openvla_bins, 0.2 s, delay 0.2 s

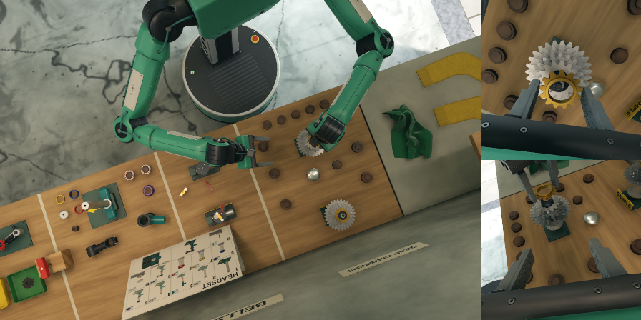R 95 -31 1259, 80 -4 59, 11 99 -8, 77. L 280 -76 1304, 1 9 100, 65 76 -7, 57. Base. Camera 1457, 0 -9 -100

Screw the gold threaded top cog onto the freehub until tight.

128 128 128 128 128 128 180 127 128 128 128 128 128 109 128 128 128
